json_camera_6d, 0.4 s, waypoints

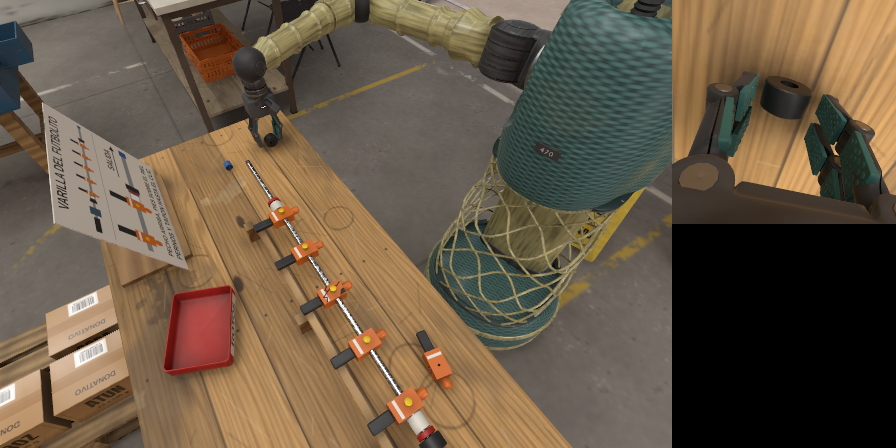R -217 -281 1114, 5 61 79, -86 43 -28, 56. Base. Camera 734, -4 -61 -79
{"arm": {"position": [-0.217, -0.281, 1.114], "rotation": [0.509, 0.664, -0.548, -0.859, 0.430, -0.277], "gripper": 0.056}, "base": [0.000, 0.000, 0.000]}

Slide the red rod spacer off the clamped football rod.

{"arm": {"position": [-0.216, -0.281, 1.113], "rotation": [0.509, 0.664, -0.548, -0.859, 0.430, -0.277], "gripper": 0.056}, "base": [0.000, 0.000, 0.000]}
